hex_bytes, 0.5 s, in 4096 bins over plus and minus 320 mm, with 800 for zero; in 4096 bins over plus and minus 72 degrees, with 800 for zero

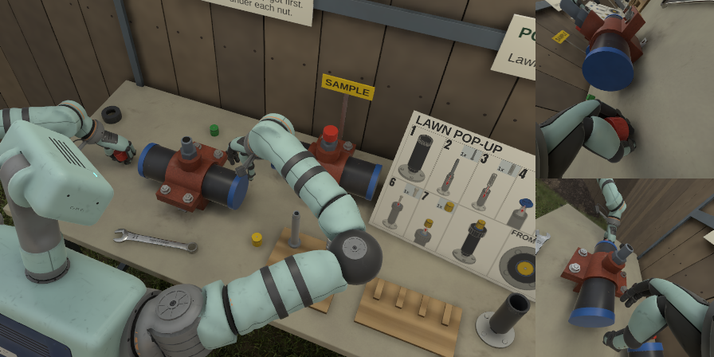R -64 861 738, 0 100 0, -59 0 81, 50, tips 12 8 104, 20 71 105, 6 71 105. L -403 1007 893, -4 99 14, -99 -3 -12, 3, tips 11 -30 102, 19 -46 103, 4 -43 102. Base. Camera 1018, 0 77 63, 100 1 0

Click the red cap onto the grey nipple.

80080080080080080060680080080080080080080080080080080080080080080034B80B8A48137FC7047F780774C816800800800
